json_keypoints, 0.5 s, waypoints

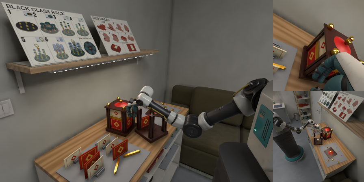R 608 -390 221, 2 -1 -100, 85 -53 3, 16, tips 15 31 124, 24 62 126, 6 62 125, -10 40 66, -21 39 59. Base. Camera 349 495 724, 24 -91 -33, -97 -25 0
{"arm": {"points": [605.3, -388.1, 340.5, 592.7, -380.2, 220.0, 623.2, -399.3, 221.0], "thumb": [15.0, 31.2, 124.3], "index": [23.6, 62.2, 125.7], "middle": [6.2, 62.2, 125.3], "ring": [-10.0, 40.4, 65.7], "little": [-21.4, 38.8, 59.4]}, "base": [0.0, 0.0, 0.000]}

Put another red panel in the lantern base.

{"arm": {"points": [647.6, -240.3, 245.0, 631.3, -231.8, 125.1, 662.6, -249.6, 125.0], "thumb": [14.3, 31.7, 124.2], "index": [23.6, 61.7, 125.2], "middle": [5.7, 62.0, 124.9], "little": [-21.2, 38.8, 59.6]}}
